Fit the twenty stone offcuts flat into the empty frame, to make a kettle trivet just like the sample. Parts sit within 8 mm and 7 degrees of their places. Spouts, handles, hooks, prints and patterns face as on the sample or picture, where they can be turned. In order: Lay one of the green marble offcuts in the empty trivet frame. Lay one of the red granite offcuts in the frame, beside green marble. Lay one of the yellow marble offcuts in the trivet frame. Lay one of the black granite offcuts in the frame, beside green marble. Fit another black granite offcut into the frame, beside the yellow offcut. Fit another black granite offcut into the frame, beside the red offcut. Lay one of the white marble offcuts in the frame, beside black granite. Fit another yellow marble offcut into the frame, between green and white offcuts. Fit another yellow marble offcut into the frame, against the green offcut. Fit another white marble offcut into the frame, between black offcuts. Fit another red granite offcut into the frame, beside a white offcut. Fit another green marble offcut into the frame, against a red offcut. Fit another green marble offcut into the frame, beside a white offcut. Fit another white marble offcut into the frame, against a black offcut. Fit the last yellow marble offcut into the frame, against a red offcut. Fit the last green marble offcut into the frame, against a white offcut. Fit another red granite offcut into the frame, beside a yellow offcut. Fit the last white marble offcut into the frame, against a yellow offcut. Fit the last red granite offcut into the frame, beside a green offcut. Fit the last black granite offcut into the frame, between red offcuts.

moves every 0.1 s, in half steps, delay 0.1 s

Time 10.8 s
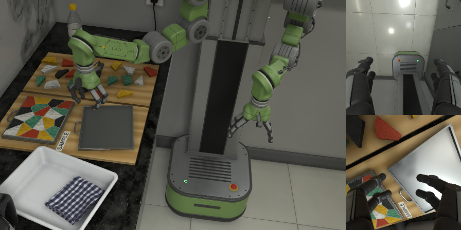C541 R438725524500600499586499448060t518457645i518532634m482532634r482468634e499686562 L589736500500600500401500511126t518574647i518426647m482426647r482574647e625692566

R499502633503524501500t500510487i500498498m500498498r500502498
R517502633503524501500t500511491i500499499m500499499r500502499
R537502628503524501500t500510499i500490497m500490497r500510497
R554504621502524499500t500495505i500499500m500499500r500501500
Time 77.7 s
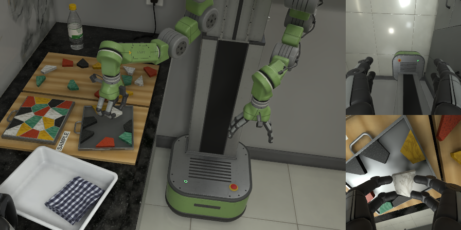C541 R462728513499600501542500591039t518472631i518527631m482522631r482478631e514684567 L589736500500600500401500511126t518574647i518426647m482426647r482574647e625692566

R523510487499480498500
R512512493498488501500
R507510496
hold
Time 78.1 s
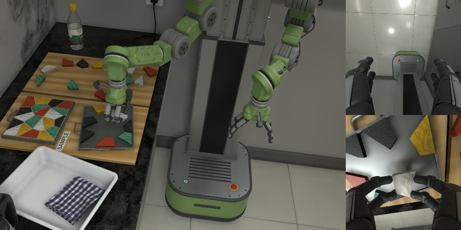C541 R467731510499600500529500596039t518472631i518527631m482522631r482478631e516685567 L589736500500600500401500511126t518574647i518426647m482426647r482574647e625692566

R501502502499500498500
hold
hold
hold
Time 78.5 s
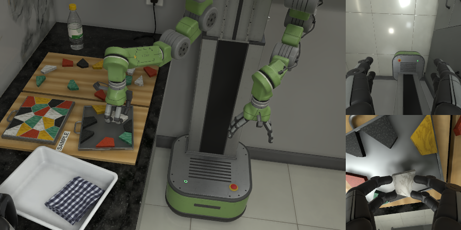C541 R467732510500600500529500596039t518472631i518527631m482522631r482478631e516685567 L589736500500600500401500511126t518574647i518426647m482426647r482574647e625692566

R503500501
R503502501
R500506500501502502500
R500508500
R501508502500500500500
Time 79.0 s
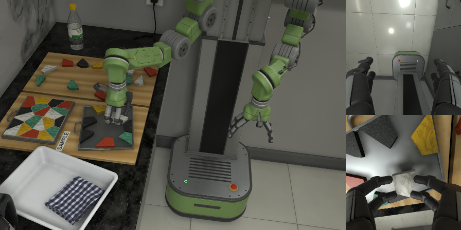C541 R467733510500600500529500596039t518472631i518527631m482522631r482478631e516686567 L589736500500600500401500511126t518574647i518426647m482426647r482574647e625692566

R504510503
R503508501
R504506500t500503498i500495498m500496498r500504498
Rt500501499i500498499m500499499r500501499
